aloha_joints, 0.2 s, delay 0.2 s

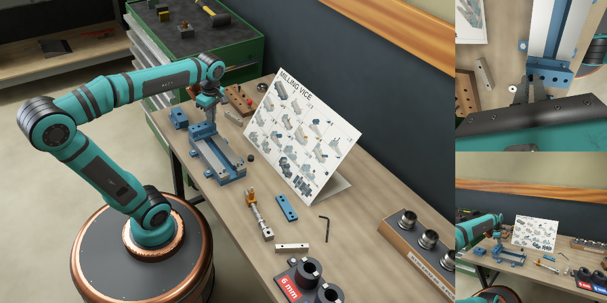R joints -11 -27 126 0 81 -100, 373 58 921, -1 -1 -100, -93 -36 1, 10. Camera -142 -941 1842, 36 62 -70, 87 -50 1
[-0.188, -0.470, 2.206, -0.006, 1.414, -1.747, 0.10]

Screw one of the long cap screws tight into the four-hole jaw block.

[-0.181, -0.470, 2.206, 0.005, 1.416, -0.727, 0.00]
